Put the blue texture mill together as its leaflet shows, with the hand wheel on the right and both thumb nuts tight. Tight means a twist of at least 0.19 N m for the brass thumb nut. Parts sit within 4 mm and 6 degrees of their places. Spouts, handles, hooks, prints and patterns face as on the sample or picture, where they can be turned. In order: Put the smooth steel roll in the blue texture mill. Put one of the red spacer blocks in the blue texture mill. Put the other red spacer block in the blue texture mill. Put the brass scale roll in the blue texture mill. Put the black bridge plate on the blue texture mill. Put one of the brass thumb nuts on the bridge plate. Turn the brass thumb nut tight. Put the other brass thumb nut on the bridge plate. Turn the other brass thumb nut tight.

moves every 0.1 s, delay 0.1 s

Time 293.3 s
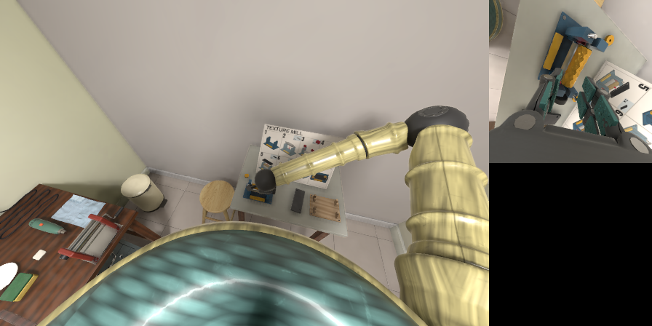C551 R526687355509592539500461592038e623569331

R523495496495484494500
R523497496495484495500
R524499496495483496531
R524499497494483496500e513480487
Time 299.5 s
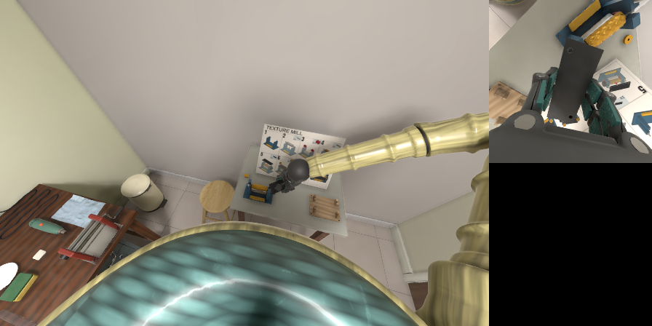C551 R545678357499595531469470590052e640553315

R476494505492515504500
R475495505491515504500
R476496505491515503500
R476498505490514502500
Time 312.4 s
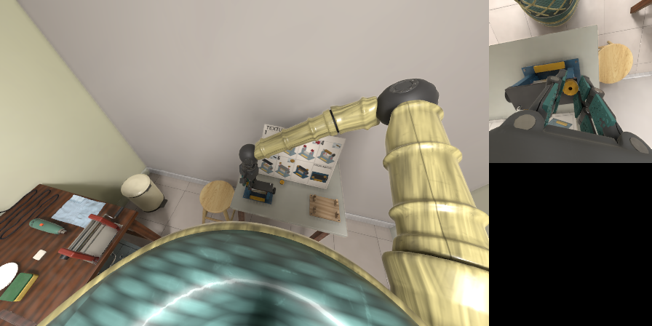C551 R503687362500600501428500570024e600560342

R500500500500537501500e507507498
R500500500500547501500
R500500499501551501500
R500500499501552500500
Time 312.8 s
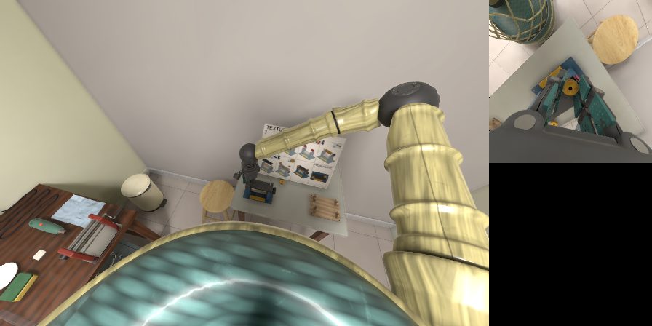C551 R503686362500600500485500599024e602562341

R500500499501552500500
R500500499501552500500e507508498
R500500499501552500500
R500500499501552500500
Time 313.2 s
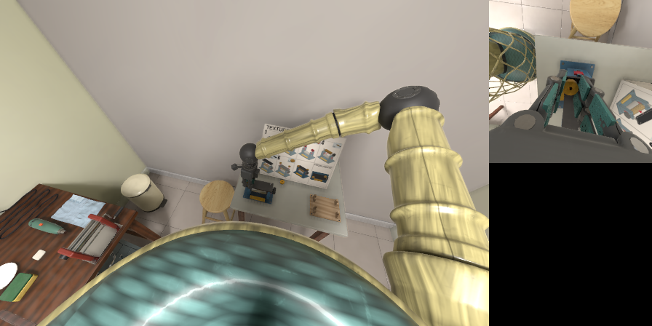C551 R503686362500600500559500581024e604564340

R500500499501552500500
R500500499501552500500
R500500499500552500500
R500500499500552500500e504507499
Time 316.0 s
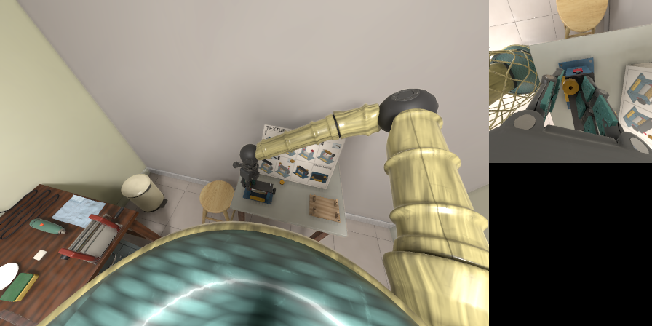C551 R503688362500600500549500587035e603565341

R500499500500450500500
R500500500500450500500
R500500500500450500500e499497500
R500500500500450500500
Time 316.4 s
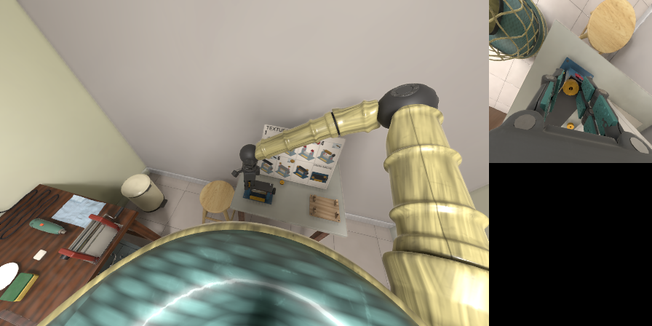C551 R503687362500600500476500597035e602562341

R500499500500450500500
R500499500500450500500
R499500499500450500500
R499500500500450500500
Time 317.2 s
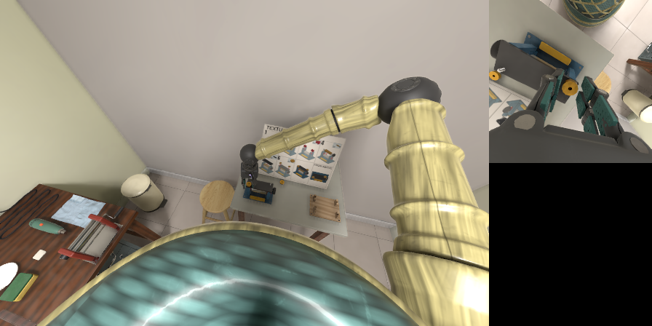C551 R503687362499600501402499482035e600559341

R500499500500450500500
R500499500500453500500
R500500500500459500500
R500500500500474500500
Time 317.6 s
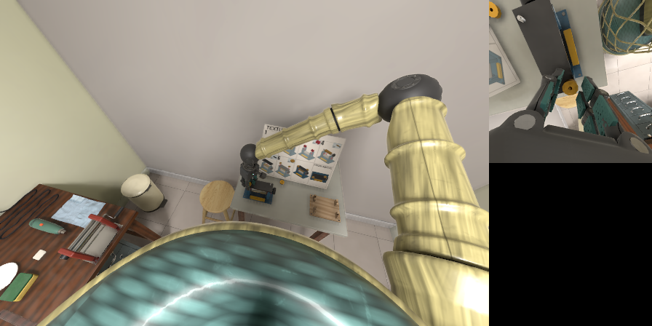C551 R504687362499600500436500423035e599557342

hold
hold
R499500500500501500482
R499500500500503500500
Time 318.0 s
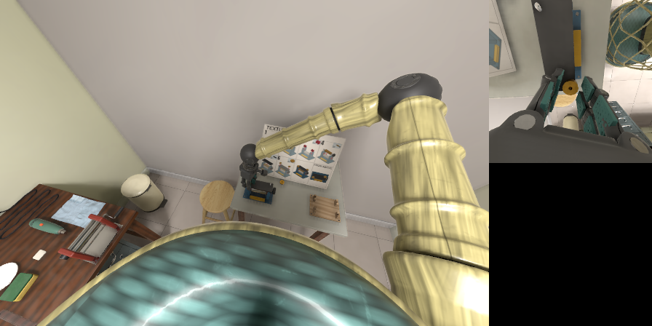C551 R503687362499600500443500418034e599557342

R500500500500510500500
R500500499500519500500
R500500499500532500500
R500500499500544500492e501505500
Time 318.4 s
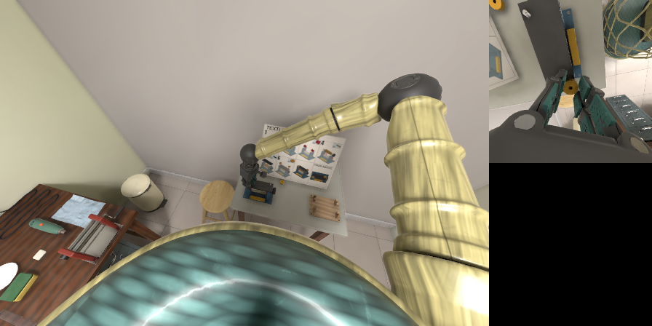C551 R503687362499600501422500438024e599557342

R500500499500549500500
R500500499500550500500
R500500499500551499500
R500500499500551500500e504506499
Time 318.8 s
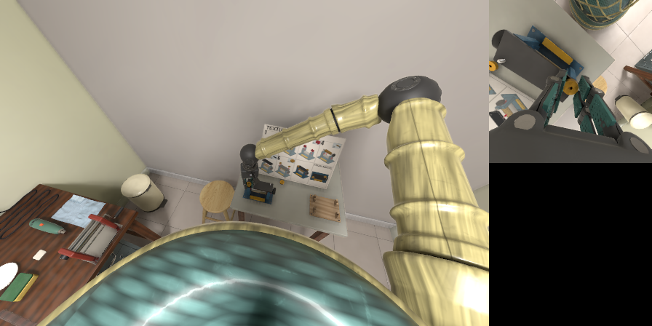C551 R503687362499600501400499507024e600558341

R500500499500550500500
R500500499500550500500
R499500499500551500500
R499500499499551500500
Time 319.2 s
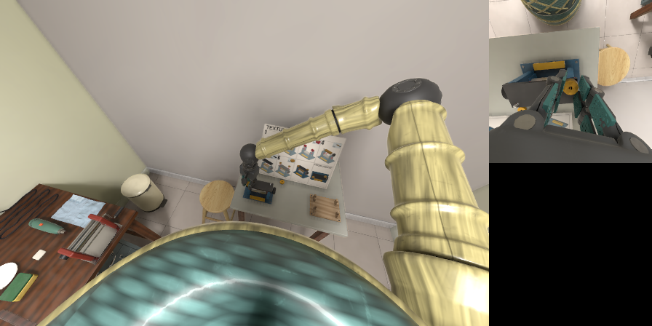C551 R503686362500600501433499574024e601560341

R499500499499550500500e503506500
R499500499500550500500
R499500499500550500500
R499500499499550500500e504508499
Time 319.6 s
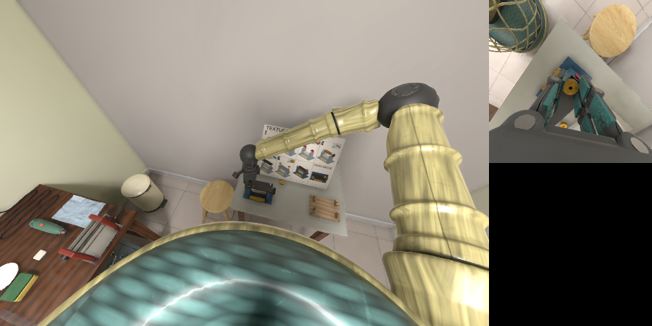C551 R503687362500600501502499600023e602562341

R499500499500550500500
R499500499500550500500
R499500499500551501500
R499500499500550500500e507509498
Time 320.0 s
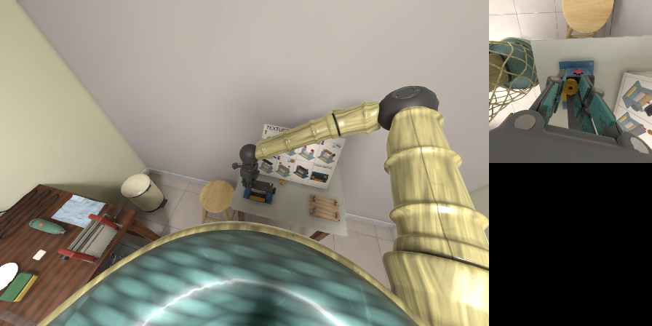C551 R503687362500600501570500571023e603564341

R499500500500550500500
R499500500500550501500
R499500500500550501500
R500500500500550500500
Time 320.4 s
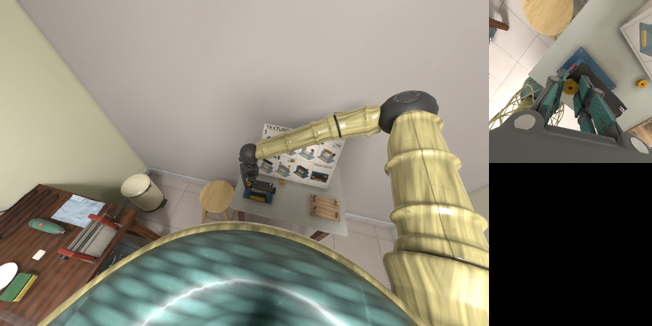C551 R503686362500600500600500504023e605567340

R500500500500551500500
R500500500500551501500e505510498
R500500500500550500500
R500500500500550500500
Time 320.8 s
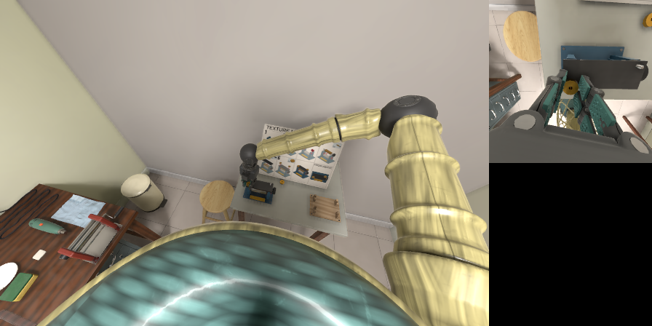C551 R503687362500600500575500434023e607570340

R500500500500547500500e505509498
R500500500500542500511
R500500499501529500500
hold
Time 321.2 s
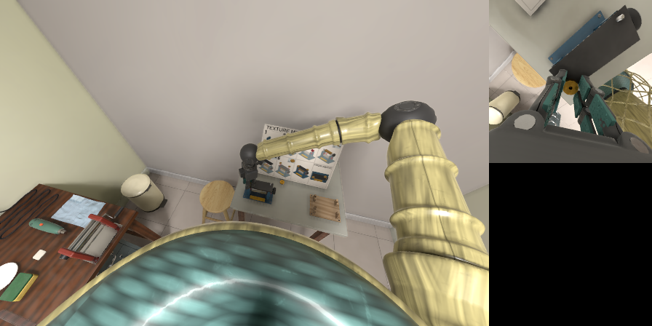C551 R503687362499600501525501403035e608573339

R499500500500496500500
R499500501500485500500
R500500500500473500500
R500499499500460500500
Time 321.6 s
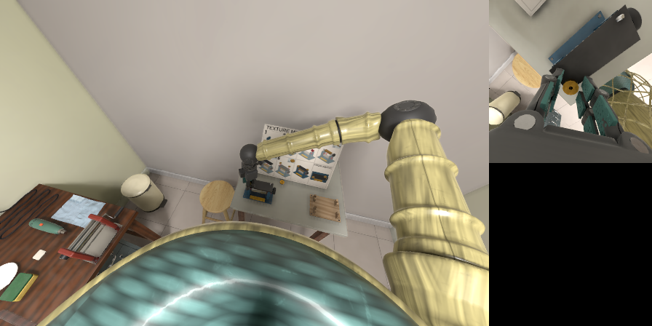C551 R504687362499600501544501410035e608572339

R500499499500452500500e497494501
R499500500500450500500
R500500500500450500500
R500500500500450500500
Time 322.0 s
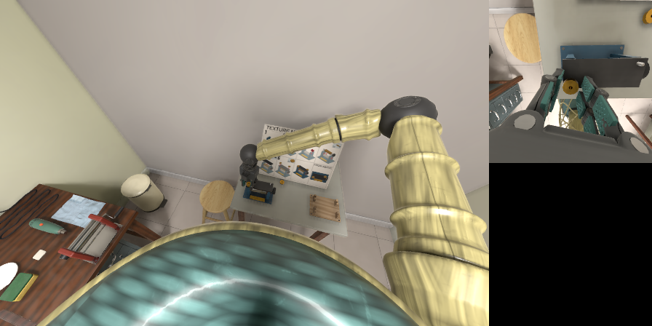C551 R503687362499600501593501463035e606569340

R500499500500450500500e497494501
R500499500500450500500
R500500500500450500500
R500500500500450500500
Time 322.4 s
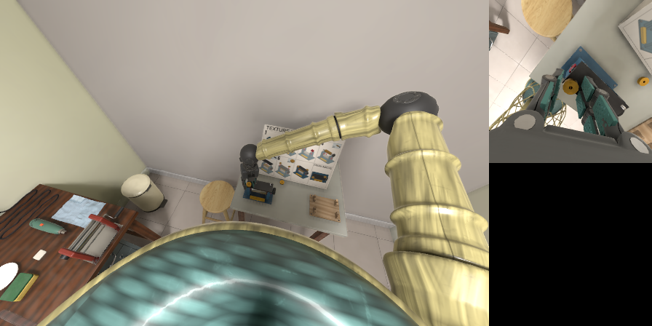C551 R503687362499600500593501537035e605566340

R499500500500450500500e497496501
R499500500500450500500
R500500500500450500500
R500499500500450500500
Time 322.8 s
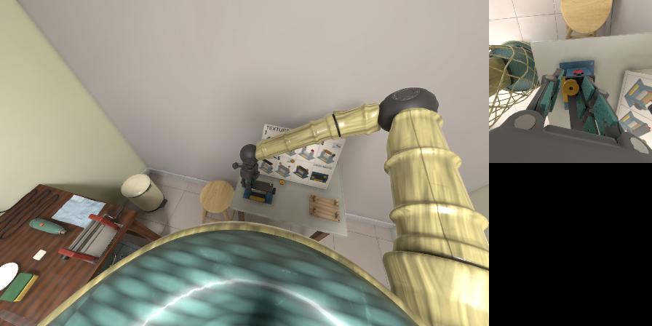C551 R503687362499600500542500591035e603564341

R500500499500450500500
R500500499500450500500e499497500
R500499500500450500500
R500499501500450500500
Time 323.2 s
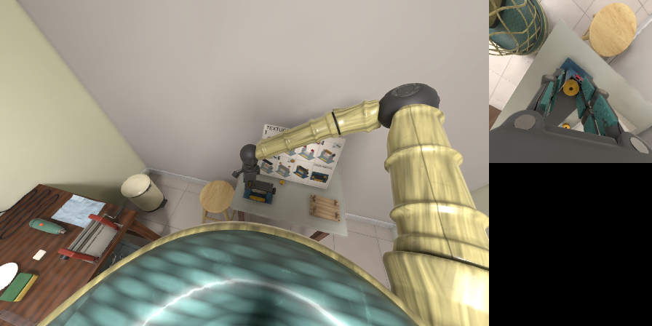C551 R503687362500600500468500595035e602562341

R500499500500450500500
R499500500500450500500
R499500500500450500500
R500500500500450500500
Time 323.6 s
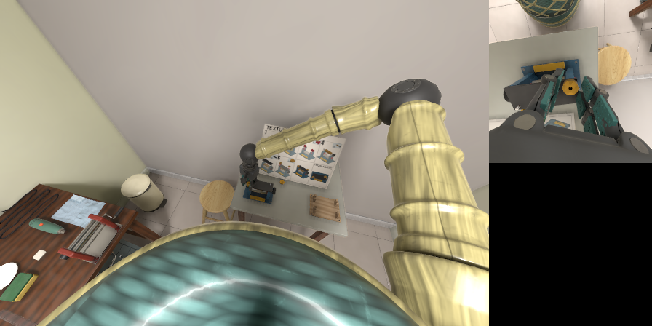C551 R503687362500600500412500547035e600559341

R500500500501450500500
R500500500501450500500
R500500500500450500500e500499500
R500499500500450500500
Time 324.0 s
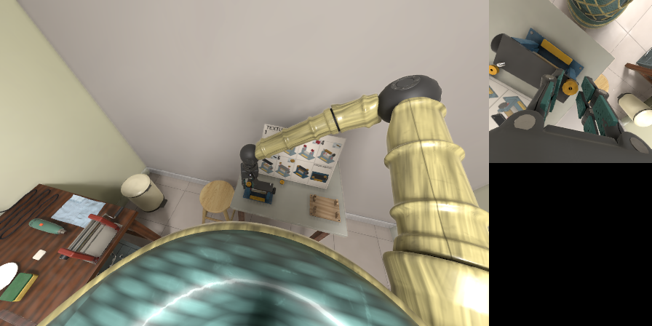C551 R503687362499600501403500474035e600558342

R500500500500451500500
R500500500500455499500
R499500500500464500500
R499499500500481500500
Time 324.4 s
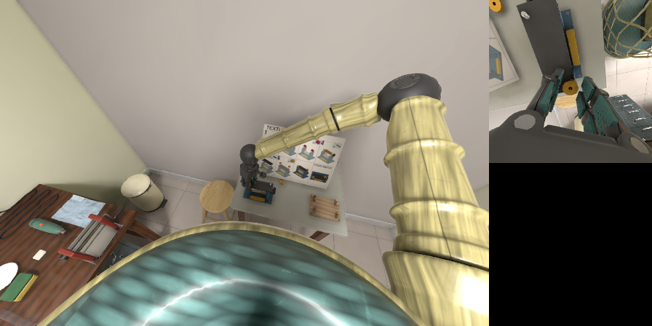C551 R503687362499600501439500421035e599557342

hold
hold
hold
R500501499500501500482
R500501499500503500500
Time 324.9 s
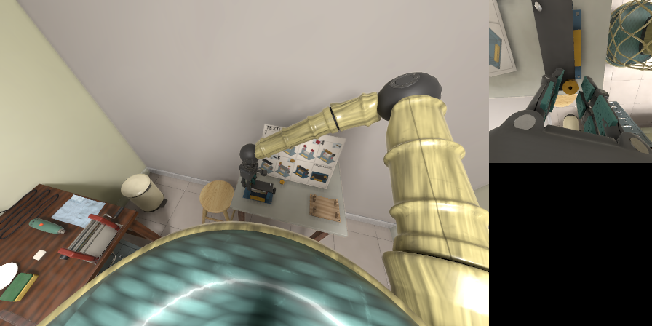C551 R503687362500600501443500418035e598557342

R500501500500510500500
R499500499500518500500
R499500499500532500500
R499500499500544500492e505505499
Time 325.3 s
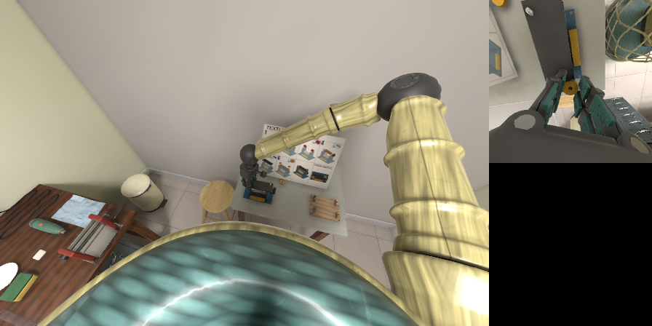C551 R503687362500600501427500431024e598557342

R499500499500549500500
R499500499500550500500
R499500500500551500500
R500500500500551500500
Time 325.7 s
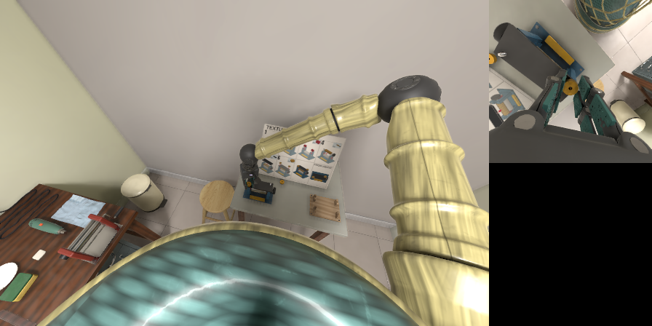C551 R503687362500600501400500497024e599558342

R500500499500551500500e505506499
R500500499500550500500
R500500499500550500500
R500500499500550500500
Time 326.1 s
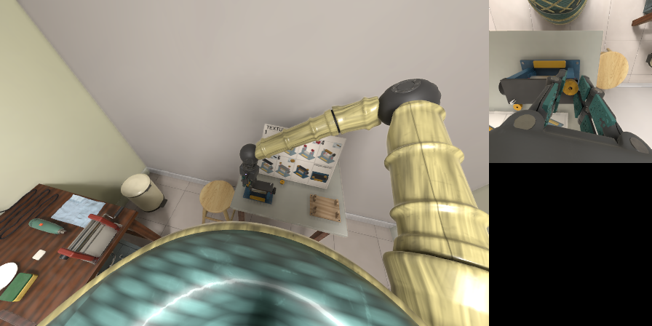C551 R503687362500600500426500567024e601560341

R500500499500550500500
R500500499500550500500e505507499
R500500499500550500500
R500500499500551500500
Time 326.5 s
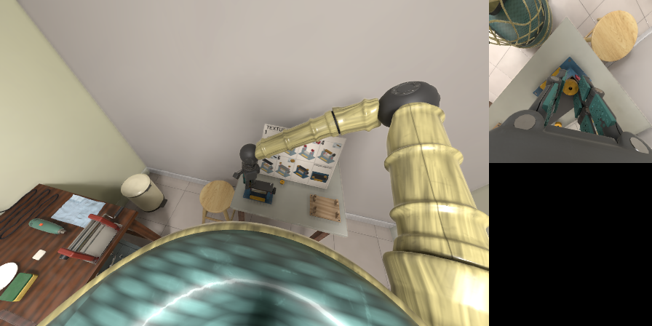C551 R503687362500600500492500600024e602563341

R500500499500551500500
R500500499500550500500e504507499
R500500499500550500500
R500500499500550500500
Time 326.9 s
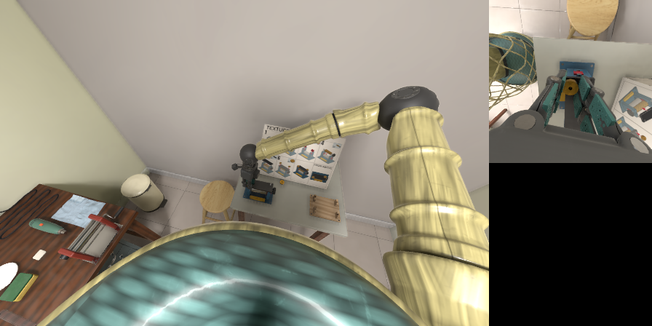C551 R503687362500600500563500578024e604566341

R500500499500550500500
R500500499500550500500e506509498
R500500499500550500500
R500500499500550500500
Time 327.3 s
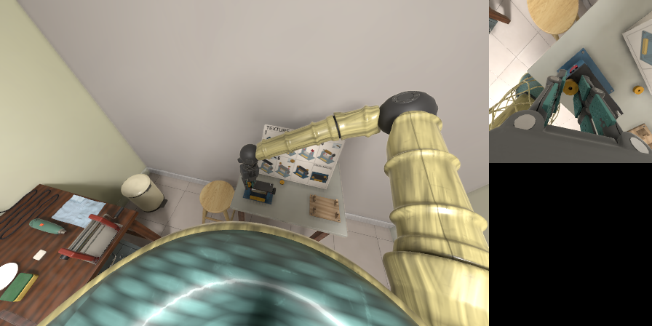C551 R504687362499600500599501513024e606568340

R499500499500550500500
R499500499500550500500
R499500499500550500500e506508498
R499500499500550500500
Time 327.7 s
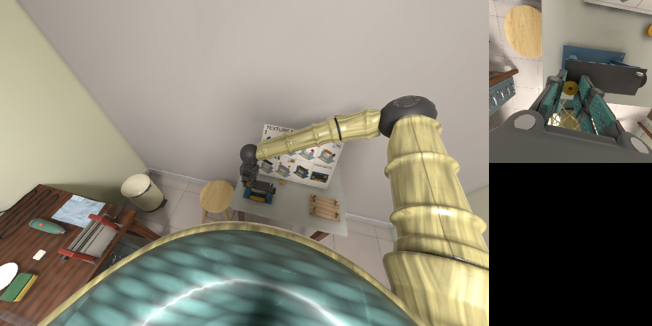C551 R503687362499600500581501442024e607571339

R499500499500548500500
R499500499500543500511
R499500499500528500500
hold
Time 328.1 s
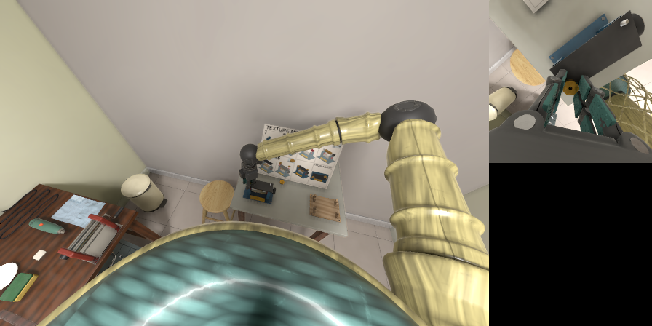C551 R503687363499600501528501404032e608573339

R500499496500496500500
R500499497500486500500e501500501
R500499498499473500500
R500499499499459500500
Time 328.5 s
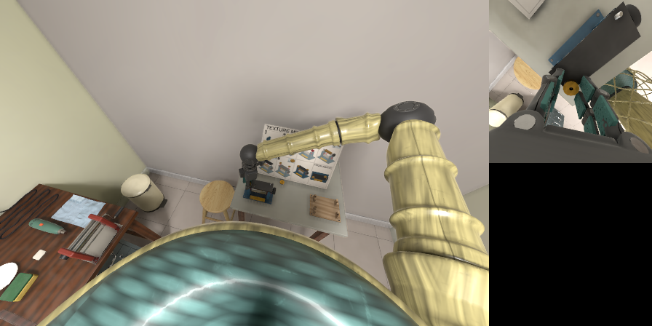C551 R504687362499600501537501407035e608573339

R499500500500452500500
R499500500500450500500
R500499500500449500500
R500499500500449500500e497496501
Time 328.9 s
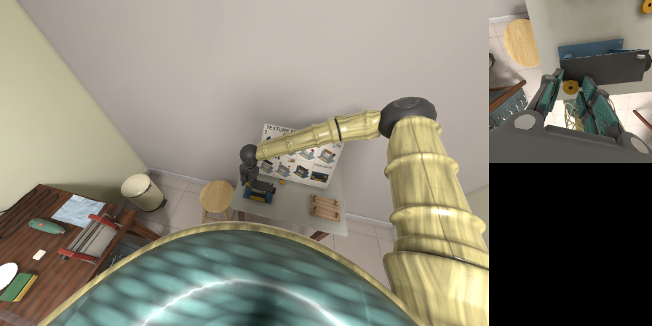C551 R503687362499600500589501454035e606569340

R500500500500450500500
R500500500500450500500
R500500500500450500500
R499500500500450500500
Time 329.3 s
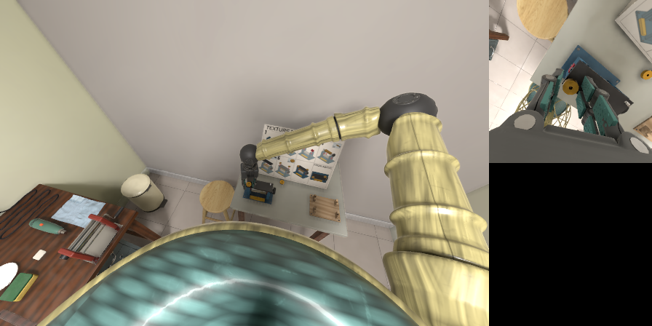C551 R503687362500600500596500528035e605567340

R500500500500450500500
R500499500500450500500
R500499500500450500500e499496500
R500500500500450500500
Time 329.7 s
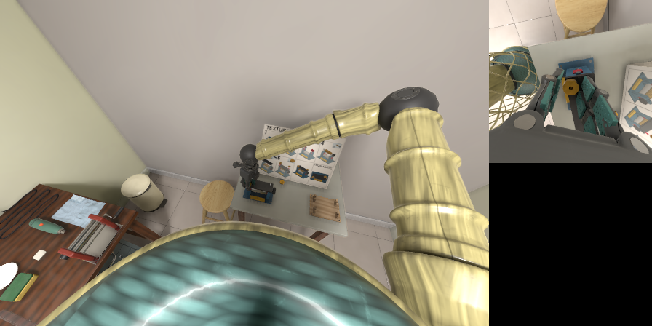C551 R503687362500600500550500586035e603564341

R500500500500450500500
R500499500500450500500
R499500499500450500500
R499500500500450500500
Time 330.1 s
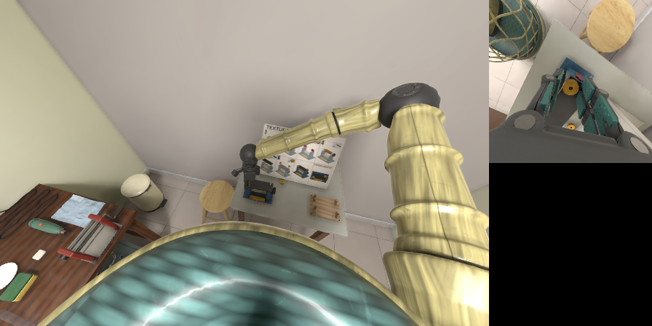C551 R503687362500600500477499597035e602561341

R500500500500450500500
R500499500500450500500
R500500500500450500500
R500500500500450500500e497499501
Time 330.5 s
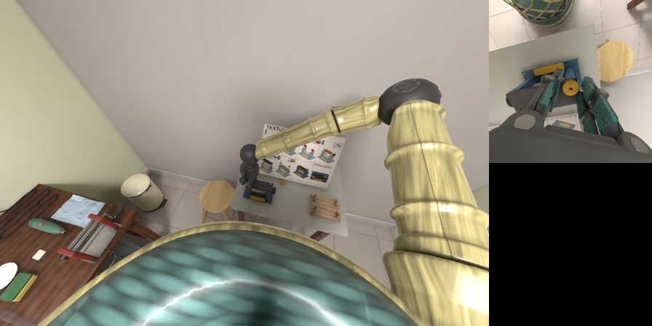C551 R503687362499600501417499555035e600559341

R500500500500450500500
R500500500500450500500
R500500500500450500500
R499499500501450500500
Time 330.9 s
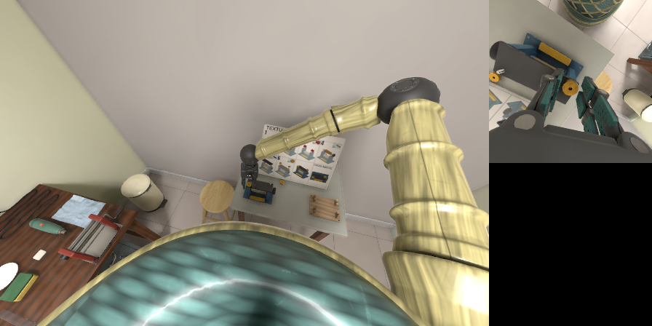C551 R503688362499600500401499483035e599558342

R499499500501451500500
R500499500500456500500e499499500
R500500500500465500500
R500500500500481500500
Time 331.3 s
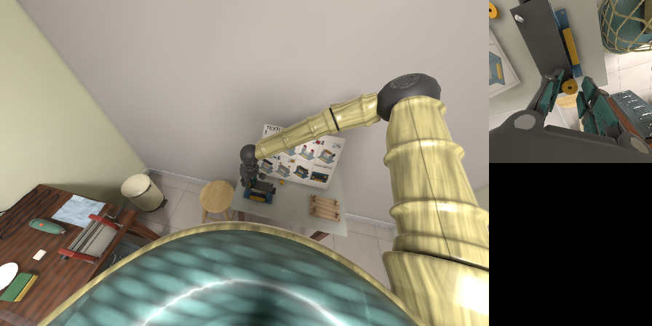C551 R503687362499600501434500424035e599557342

R500500500500494500500
hold
hold
R500500500500501499482
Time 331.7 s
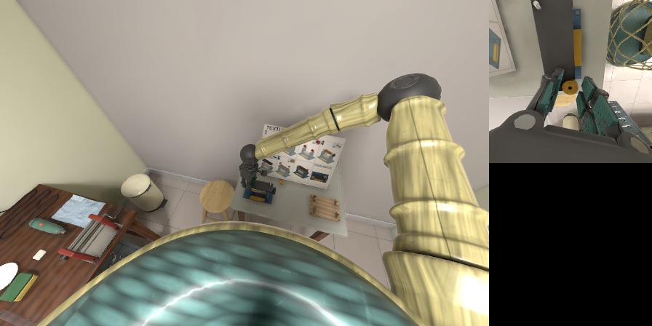C551 R503687362499600501443500418035e599557342

R500500500500503499500
R500500499500510500500
R500500499500519500500
R500500500500532500500
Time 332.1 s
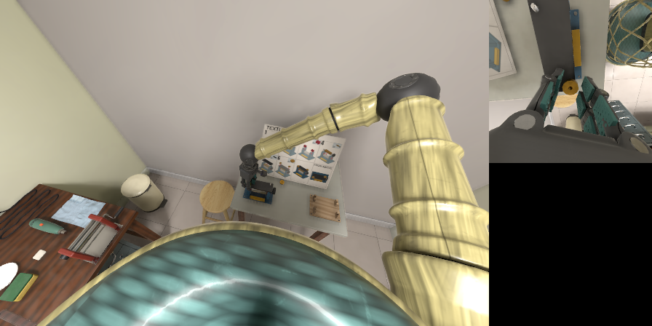C551 R504687362500600501435500424029e598557342

R499500500500544500500
R499500500500549500500e505504499
R499500500500550500492
R499500500500550500500
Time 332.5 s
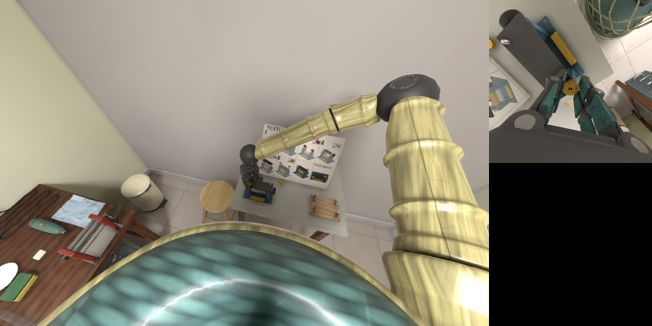C551 R503687362500600501402500480024e599558342

R500500500500550500500
R500500500500550500500e505506499
R500500500500550500500
R500500500500550500500
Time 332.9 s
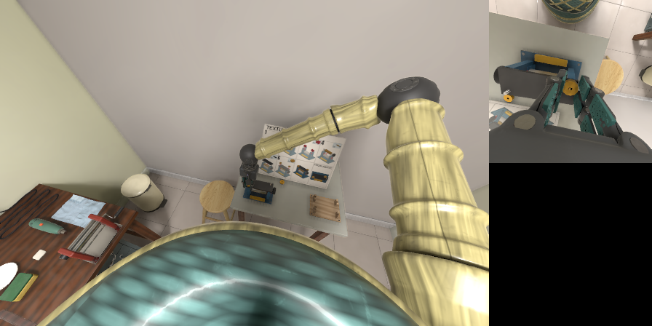C551 R504687362500600500415500552024e601560341

R500500500500550500500
R500500500500551500500e504506499
R500500499500551500500
R500500499500550500500
